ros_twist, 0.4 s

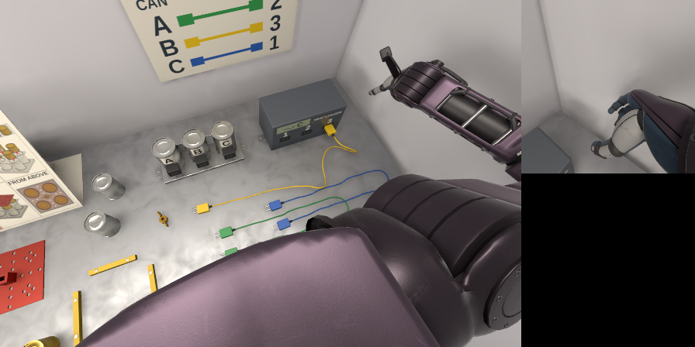R 381 -505 224, 52 4 -85, 10 -99 1, 32, tips 13 12 105, 13 77 104, 5 36 62, -8 34 55, -19 34 49. Base. Head -26 65. Camera 104 -30 676, 38 -18 -91, -43 -90 0

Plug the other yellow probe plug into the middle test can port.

twist: {linear: {x: -0.001, y: 0.151, z: -0.030}, angular: {x: -0.04, y: 0.17, z: 0.68}}
gripper: {position: 0.026}
thumb: {thumb_x: 0.000, thumb_y: 0.000, thumb_z: 0.000}
index: {index_x: 0.000, index_y: -0.006, index_z: 0.000}
middle: {middle_x: 0.000, middle_y: 0.000, middle_z: 0.000}
ring: {ring_x: 0.000, ring_y: 0.000, ring_z: 0.000}
little: {little_x: 0.000, little_y: 0.000, little_z: 0.000}
cmd_vel: {linear: {x: 0.000, y: 0.001}, angular: {z: 0.002}}
head: {pan: 0.00, tilt: 0.00}
